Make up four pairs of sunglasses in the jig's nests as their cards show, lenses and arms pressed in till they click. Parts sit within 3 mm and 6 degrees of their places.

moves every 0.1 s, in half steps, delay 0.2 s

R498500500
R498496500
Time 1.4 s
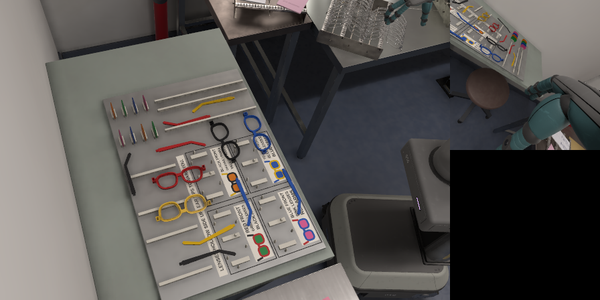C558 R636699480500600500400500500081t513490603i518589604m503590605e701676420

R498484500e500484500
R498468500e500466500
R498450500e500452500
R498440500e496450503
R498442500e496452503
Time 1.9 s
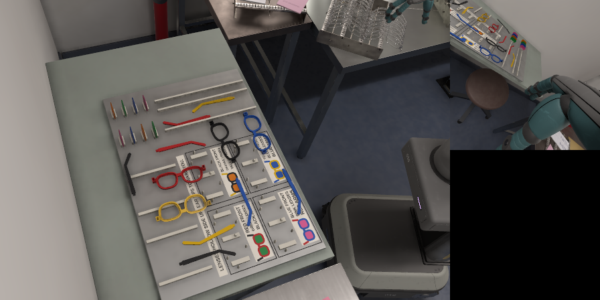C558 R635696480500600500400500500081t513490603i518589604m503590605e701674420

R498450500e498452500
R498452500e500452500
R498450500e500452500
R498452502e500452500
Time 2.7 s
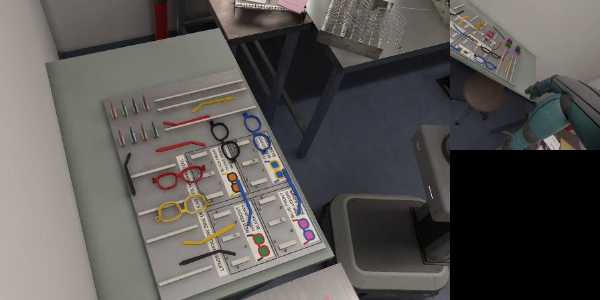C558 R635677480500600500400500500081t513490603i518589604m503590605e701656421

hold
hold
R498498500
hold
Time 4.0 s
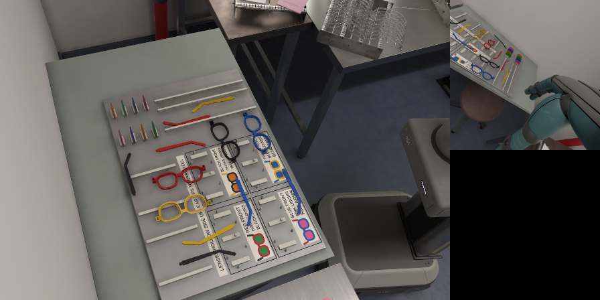C558 R615672476500600500400500490081t513490603i518589604m503590605e689650423

B561486557
B557487553
B550488547
B540491538
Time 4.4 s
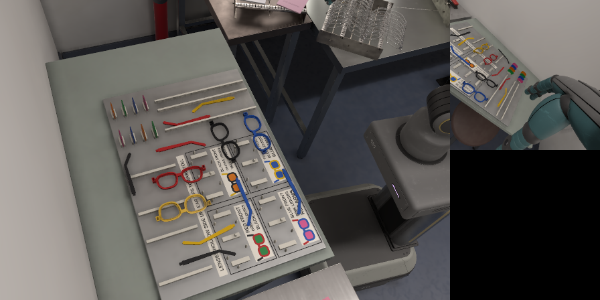C558 R581672464500600500403500474081t513490603i518589604m503590605e663650424

B528493527
B514496514
hold
hold
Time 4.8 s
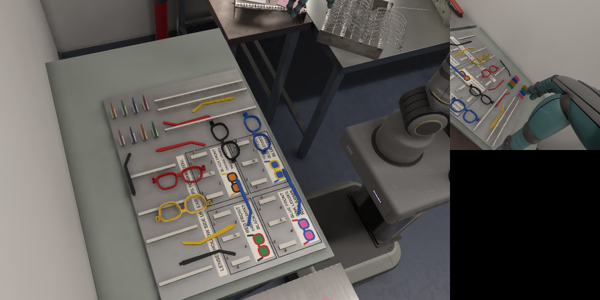C558 R560673454500600500407500464081t513490603i518589604m503590605e645650422

hold
hold
hold
Rm500499500
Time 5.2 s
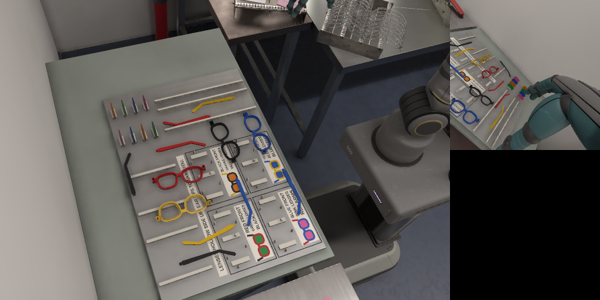C558 R561672454500600500407500464081t513490603i518589604m503590605e644650422

Ri498500500m500484499
Ri496500500m500463488
Ri496500500m501453468
Ri497500500m502465463
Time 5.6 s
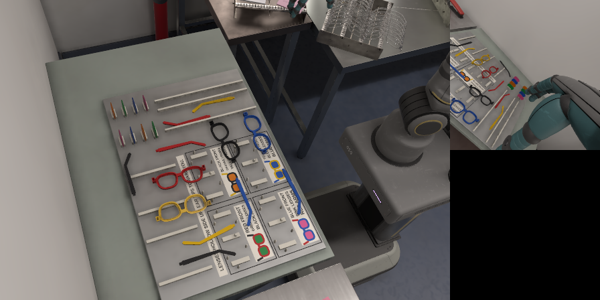C558 R561672454500600500407500464081t513490603i517589604m503579605e644650422

Rm501485474
hold
Rm500499494
hold
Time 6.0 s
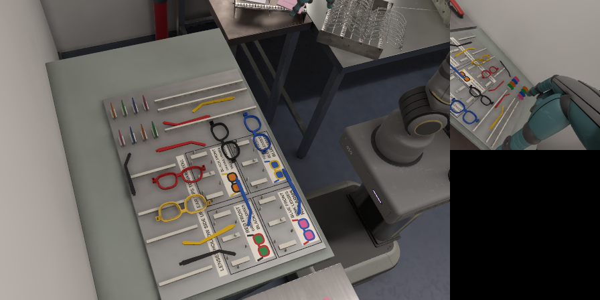C558 R561672454500600500407500464061t513490603i513589604m505537568e644650422

R495518495500492500500t500506501i500495501
R488546490500478500500t500509500i500490498
R481578483500462500500t500512495i500488493m500500499
R476602477500448500500t500513488i500487486
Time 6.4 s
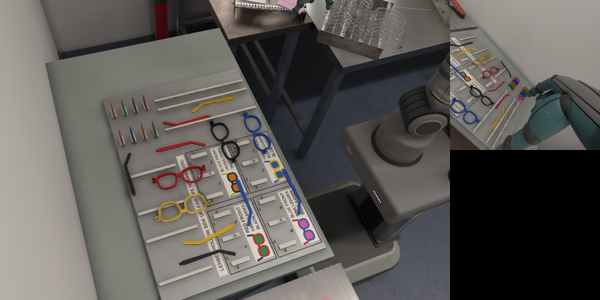C558 R561674454500600500408500462055t513493604i513585605m505536563e644650422

R473616472500442500500t500511487i500489489
R473622470500440500500t500510491i500490494
R473622470500440500500t500506498i500501500
R473622472500438500500t500503499i500498499m500500499
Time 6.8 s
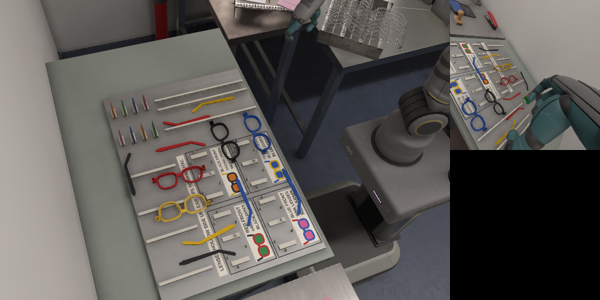C558 R556696449500600500428500431029t513510592i513566592m505536562e635650422

R473622472500438500500t500503499i500497499m501500500
R475624471500440500500t500502499i500497499
R475622469500440500500t501505499i501495499m500500498
R475622469500440500500t501508498i501492498m500500497
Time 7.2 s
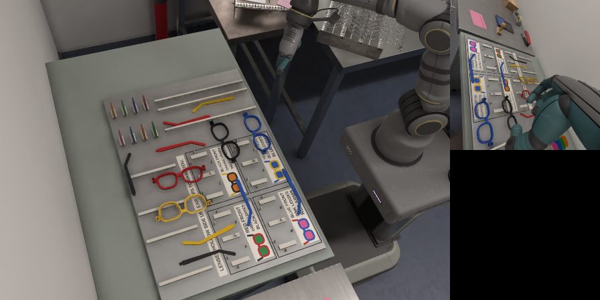C558 R552718443500600500460500409023t513515591i513564591m506536562e619653422

R473622472500438502500t500499500i500499501m500500501
R473622472500438502500t500498500i500500501m500500502
R473622472500440500500t500498501i500503501
R475620471500440500500i500501500
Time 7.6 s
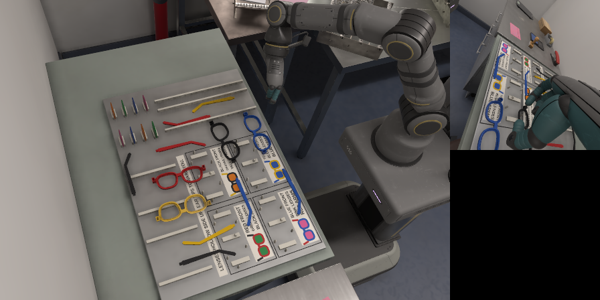C558 R547738439500600500493500400018t514518590i514560591m506536561e606659423

R478608473500448500500
R483586478500458502500
R488554486500472502500
R495526493
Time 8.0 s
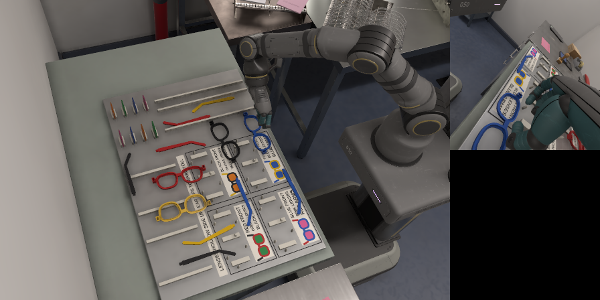C558 R543759434501600500528499404019t514517591i514561591m505536562e591672424

hold
hold
hold
hold
R500502502
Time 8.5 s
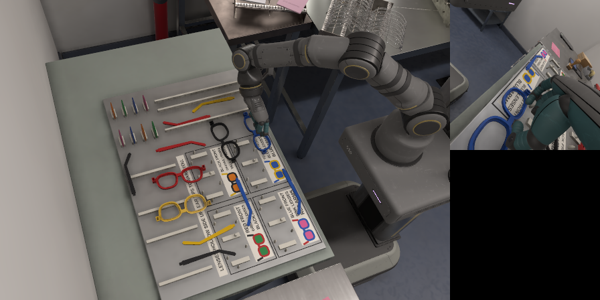C558 R542765432500600500537500407019t514517591i514561591m505536562e587677423

R500518502
R500534502e485520496
R500540500502500500500
R500534500
R500526500
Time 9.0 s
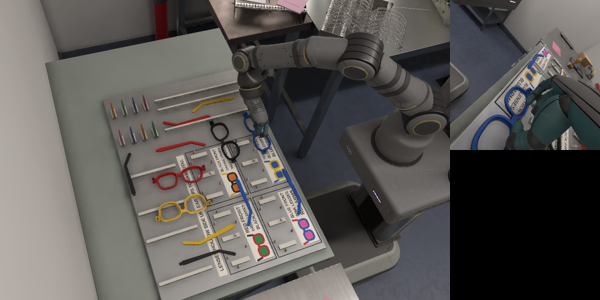C558 R542767433500600500537500407019t514517591i514561591m505536562e586678424

R500518500
hold
hold
hold
